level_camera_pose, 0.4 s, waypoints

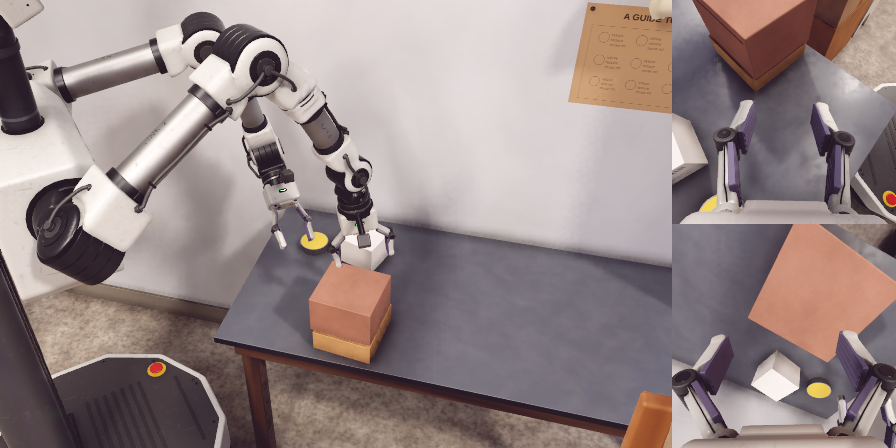R 35 967 1100, 13 99 0, -98 13 -17, 95. L -114 1027 1238, 32 60 -74, -92 0 -39, 54. Camera 1170, -2 62 78, 100 2 0
R509742525513599500402513483095 L472757560532560426408500461054

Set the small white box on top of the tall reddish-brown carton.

R509744552522597509403521510095 L448752567531560426408500462089
